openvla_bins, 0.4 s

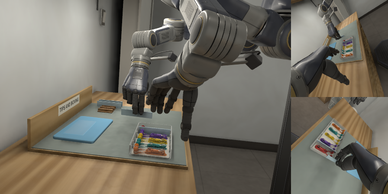R -22 44 920, -8 91 41, -15 39 -91, 0, tips 14 41 124, 24 53 125, 6 54 125, -10 42 56, -22 42 51. L 62 52 602, -14 91 39, 28 41 -87, 96, tips 15 12 123, 21 -106 124, 4 -106 125, -13 -107 122, -28 -104 102. Base. Camera 313, 8 -98 -21

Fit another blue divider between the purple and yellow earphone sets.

161 147 70 148 130 129 0 128 128 128 128 128 128 128 128 128 128 128 128 128 128 128 128 128 128 128 128 128 255 128 128 128 128 128 128 128 128 128 128 128 128 128 128 128 128 128 128
